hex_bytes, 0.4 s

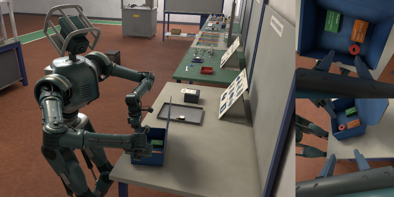R -29 727 970, -1 75 66, 99 10 -11, 50. L -34 790 1230, 18 98 -3, -10 -1 -100, 56. Base. Camera 903, 1 42 91, 100 -1 0

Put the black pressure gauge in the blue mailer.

8008008008008008008AA89D5AD7997B18089677CA800800800
